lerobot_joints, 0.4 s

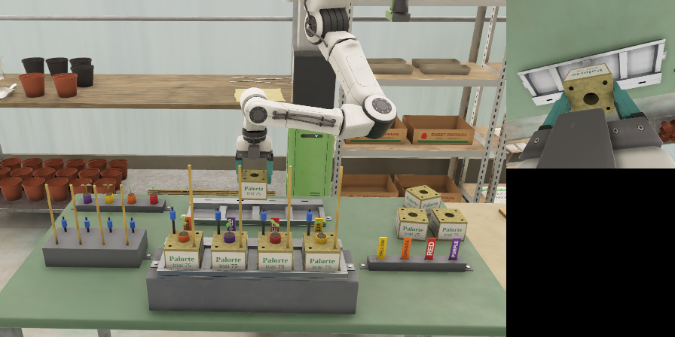R joints -29 57 93 113 -58 -100 -81, 634 -211 134, 0 0 -100, -1 -100 0, 75. Torso joints 584. Base. Camera 1905 -155 738, -91 -4 -41, -5 100 0
{"j1.pos": -29.1, "j2.pos": 56.9, "j3.pos": 92.9, "j4.pos": 112.9, "j5.pos": -58.1, "j6.pos": -100.0, "j7.pos": -81.2, "grip.pos": 79, "t1.pos": 583.7, "forward.pos": 0.0, "left.pos": 0.0, "turn_left.pos": 0.0}

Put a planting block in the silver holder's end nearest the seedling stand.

{"j1.pos": -11.2, "j2.pos": 55.9, "j3.pos": 86.1, "j4.pos": 100.5, "j5.pos": -56.8, "j6.pos": -98.8, "j7.pos": -86.1, "grip.pos": 76, "t1.pos": 583.0, "forward.pos": 0.1, "left.pos": 0.0, "turn_left.pos": 0.0}
